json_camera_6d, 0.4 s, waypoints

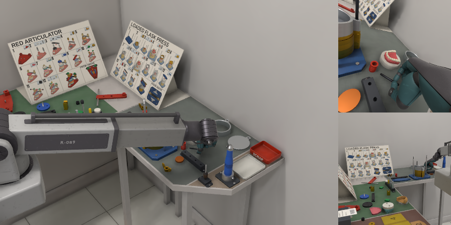R 125 154 1826, -16 78 61, 30 -55 78, 0, tips 18 39 104, 20 53 103, 7 32 75, -8 29 68, -17 31 60. Base. Camera 2029, -1 -82 -57
{"arm": {"position": [0.125, 0.154, 1.826], "rotation": [-0.942, -0.304, 0.145, 0.298, -0.553, 0.778], "gripper": 0.000, "thumb": [0.018, 0.039, 0.104], "index": [0.020, 0.053, 0.103], "middle": [0.007, 0.032, 0.075], "ring": [-0.008, 0.029, 0.068], "little": [-0.017, 0.031, 0.060]}, "base": [0.000, 0.000, 0.000]}

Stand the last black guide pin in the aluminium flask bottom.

{"arm": {"position": [0.125, 0.133, 1.811], "rotation": [-0.941, -0.305, 0.145, 0.299, -0.554, 0.777], "gripper": 0.000, "thumb": [0.019, 0.042, 0.102], "index": [0.020, 0.051, 0.101], "middle": [0.007, 0.033, 0.077], "ring": [-0.008, 0.030, 0.068], "little": [-0.017, 0.031, 0.063]}, "base": [0.000, 0.000, 0.000]}
